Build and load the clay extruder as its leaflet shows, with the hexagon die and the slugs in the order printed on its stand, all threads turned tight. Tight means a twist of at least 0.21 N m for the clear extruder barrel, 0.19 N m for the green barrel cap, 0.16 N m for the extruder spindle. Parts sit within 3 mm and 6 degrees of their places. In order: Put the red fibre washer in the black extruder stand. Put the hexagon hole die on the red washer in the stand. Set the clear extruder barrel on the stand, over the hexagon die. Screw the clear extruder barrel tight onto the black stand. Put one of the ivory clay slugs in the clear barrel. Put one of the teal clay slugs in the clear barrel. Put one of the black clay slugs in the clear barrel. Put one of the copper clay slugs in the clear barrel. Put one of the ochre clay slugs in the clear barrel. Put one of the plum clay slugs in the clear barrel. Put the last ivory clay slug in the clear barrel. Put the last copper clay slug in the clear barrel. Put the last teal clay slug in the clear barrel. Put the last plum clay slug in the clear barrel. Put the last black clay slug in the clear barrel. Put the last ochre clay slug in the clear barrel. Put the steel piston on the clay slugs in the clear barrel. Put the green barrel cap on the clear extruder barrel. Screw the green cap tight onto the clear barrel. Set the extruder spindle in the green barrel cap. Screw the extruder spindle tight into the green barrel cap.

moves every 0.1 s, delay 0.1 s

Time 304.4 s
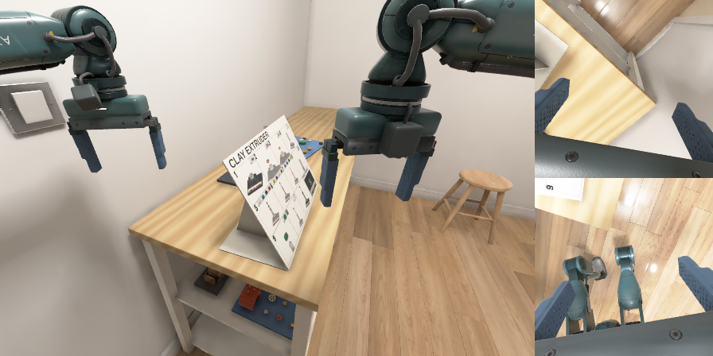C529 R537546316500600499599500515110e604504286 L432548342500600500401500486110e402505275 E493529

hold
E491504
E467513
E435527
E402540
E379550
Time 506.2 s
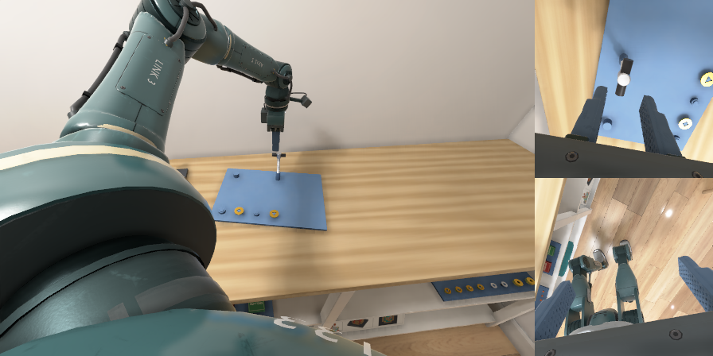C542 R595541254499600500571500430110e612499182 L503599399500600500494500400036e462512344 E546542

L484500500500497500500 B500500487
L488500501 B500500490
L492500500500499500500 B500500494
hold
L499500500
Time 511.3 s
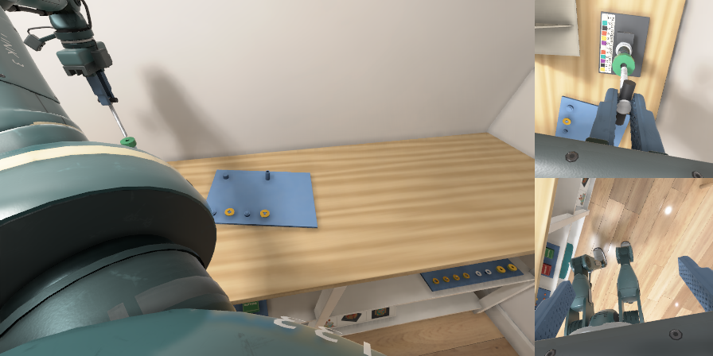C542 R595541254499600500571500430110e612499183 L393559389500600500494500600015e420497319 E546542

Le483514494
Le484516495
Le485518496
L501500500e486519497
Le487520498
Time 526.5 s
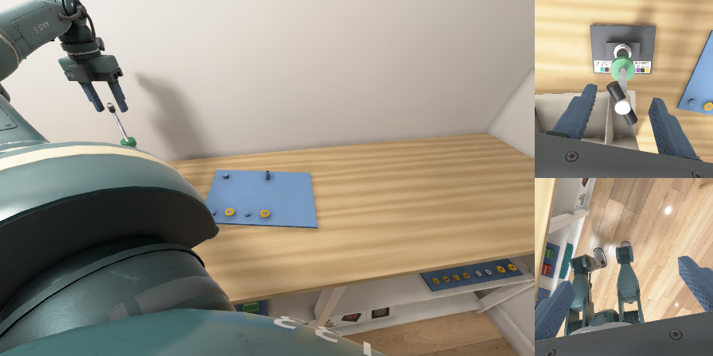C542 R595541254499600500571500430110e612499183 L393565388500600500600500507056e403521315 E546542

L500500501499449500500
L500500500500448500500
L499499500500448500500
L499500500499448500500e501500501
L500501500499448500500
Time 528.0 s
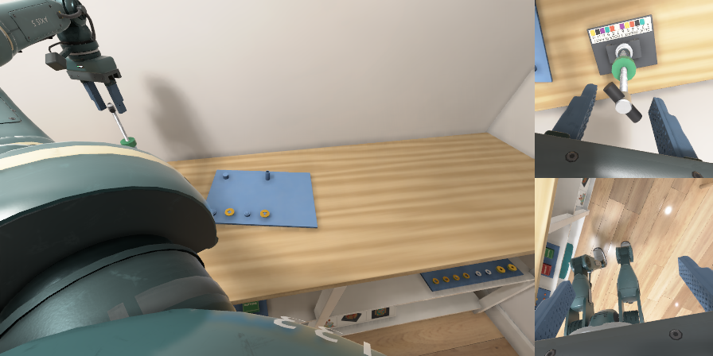C542 R595541254499600500571500430110e612499183 L392565388500600500403500523056e404517315 E546542

L500500500500500500460
L500500500500500500460
L500500500500500500460
L500500500500500500460
L500500500500501500461
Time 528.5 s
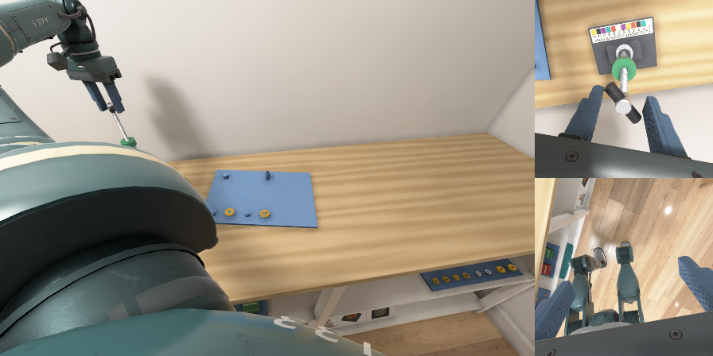C542 R595541254499600500571500430110e612499183 L392565388500600500402500521034e404517315 E546542

L500500500
L500500500500500500500
hold
L500500500500503500500
L500500500500522500500e499504500
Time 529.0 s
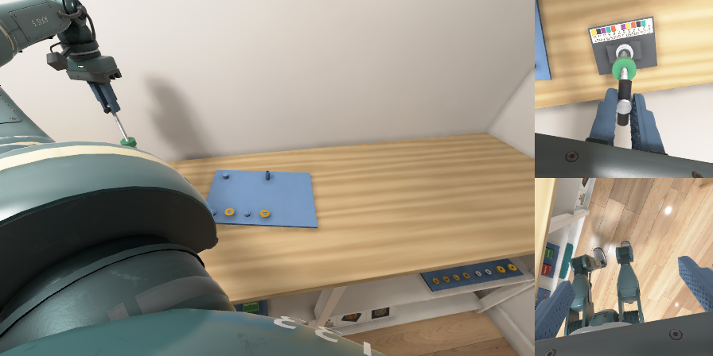C542 R595541254499600500571500430110e612499183 L392565388500600500402500522015e404517315 E546542

L500500500501542500500
L500500500501550500500
L500500501500552500500
L500500501500552500500
L500500500501552499500
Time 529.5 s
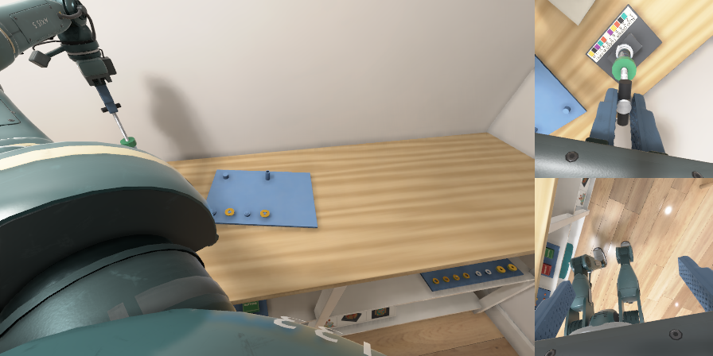C542 R595541254499600500571500430110e612499183 L392565388500600499450500587015e404518315 E546542

L500500500501552499500e498505500
L500500501501552500500
L500500501501552500500
L500500501501552499500
L500500501501552499500
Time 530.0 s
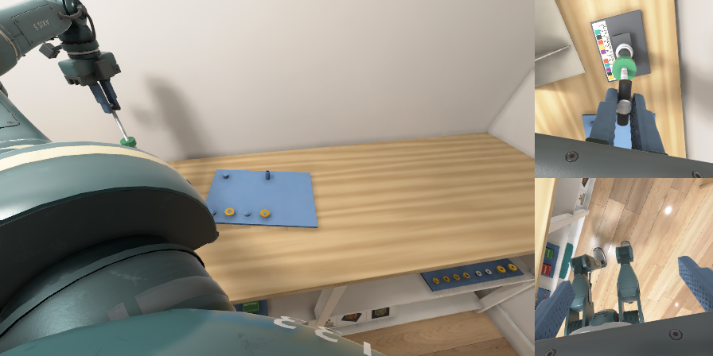C542 R595541254499600500571500430110e612499183 L392565388500600500546501589015e404520315 E546542

L500500501501552500500
L500500501501552500500e498505499
L500500501501552499500
L500500501501552499500
L501500500501552499500
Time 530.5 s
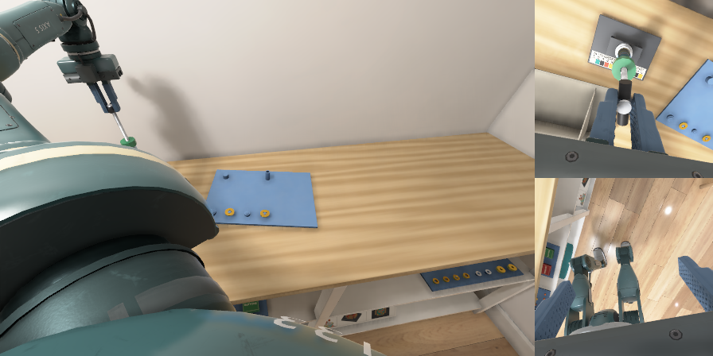C542 R595541254499600500571500430110e612499183 L392565388500600499598500519015e403521315 E546542

L501500500501552499500
L501500501501552499500
L501500501501552499500
L500500500501552499500e498506500
L500500500501552499500
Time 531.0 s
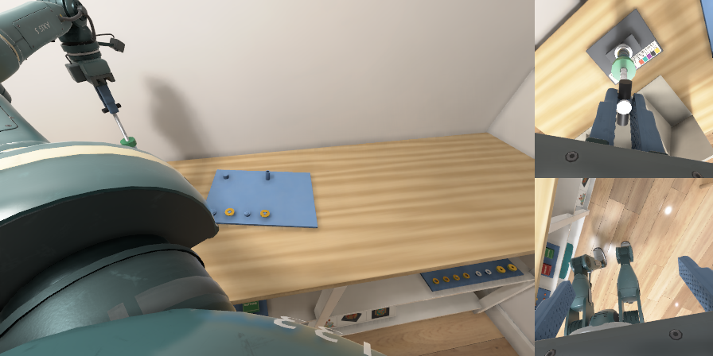C542 R595541254499600500571500430110e612499183 L392565388500600500569500428015e403522315 E546542

L501500500500552500500
L501500500500552500500
L500500500500552499500
L500500500500552499500
L500500500501551500500
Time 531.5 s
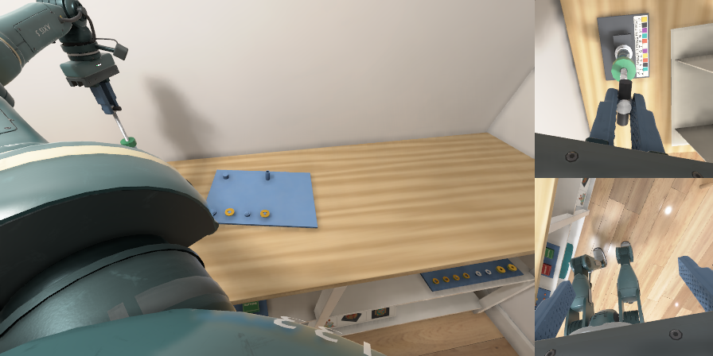C542 R595541254499600500571500430110e612499183 L392566388500600500467500405015e403523315 E546542

L500500500501551500500
L500500500500548499500
L500500500500530500500
L500500500500511500500
hold
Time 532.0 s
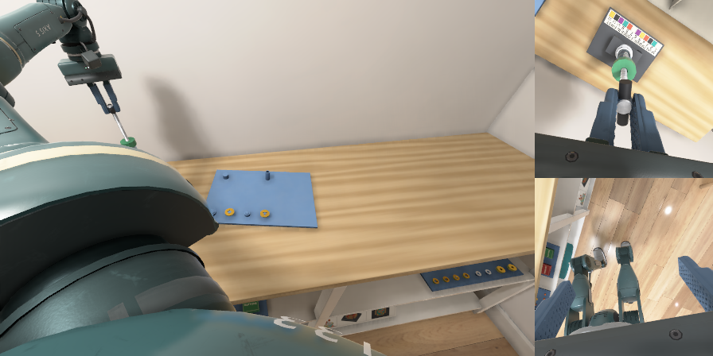C542 R595541254499600500571500430110e612499183 L392566388500600500411500454015e403523315 E546542

hold
L500500500500499500540
L500500500500499500540
L500500500500500500540
hold
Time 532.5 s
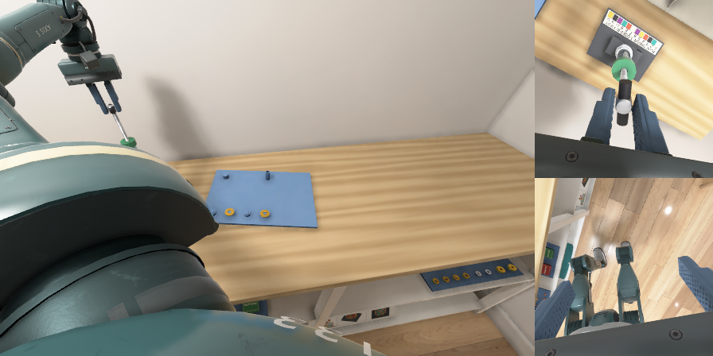C542 R595541254499600500571500430110e612499183 L392566388500600500411500454029e403523315 E546542

hold
hold
hold
hold
L500500500500496500500
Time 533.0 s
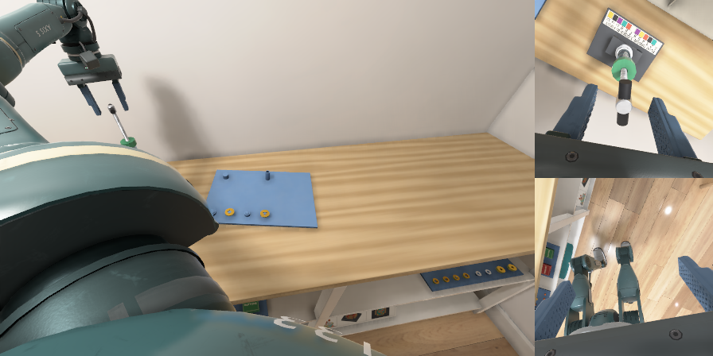C542 R595541254499600500571500430110e612499183 L392566388500600500411500454055e403523315 E546542

L500500500500478500500e500502500
L500500500500458500500
L500500500500450500500
L500500500500449500500
L501500500500448500500e499502499
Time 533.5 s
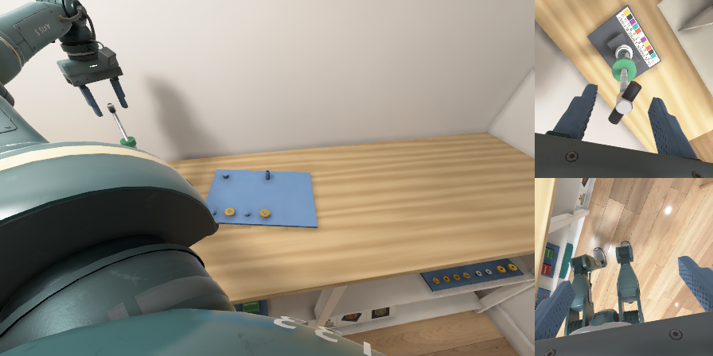C542 R595541254499600500571500430110e612499183 L392565388500600500447500415055e403523315 E546542

L501500500500448500500
L500500500499448500500
L500500499499448500500
L501500500500449500500
L500500500500449500500
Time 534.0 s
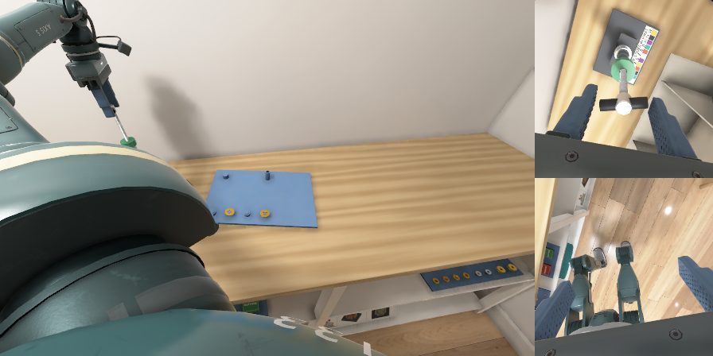C542 R595541254499600500571500430110e612499183 L393566388500600500551500414055e403522315 E546542

L500500500500448500500
L500500501500448500500e500500500
L500500501500448500500
L500500500500448500500
L500500500500448500500
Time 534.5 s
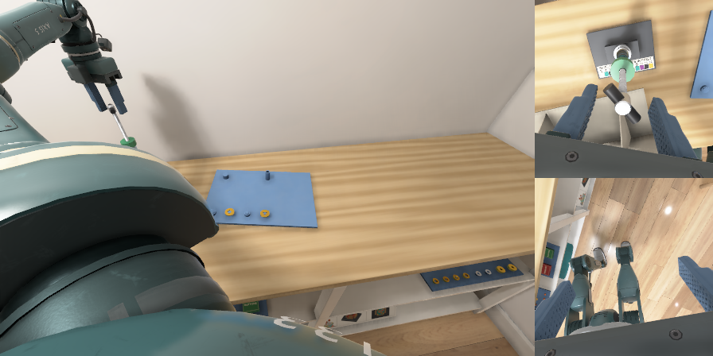C542 R595541254499600500571500430110e612499183 L393566388500600500599500486055e403522315 E546542

L500500500499448500500
L500500500499449500500e501500502
L500500501500449500500
L500500500500448500500
L500500500499448500500
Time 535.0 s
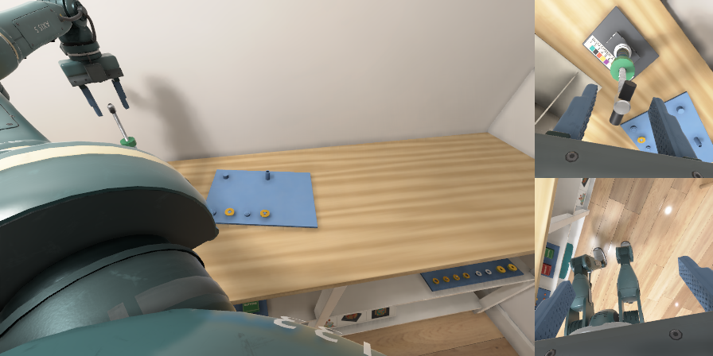C542 R595541254499600500571500430110e612499183 L393566388500600500565500576055e403520315 E546542

L499500500499448500500e501500501
L500500500500448500500
L500500500500448500500
L499500500499448500500
L500500500499449500500
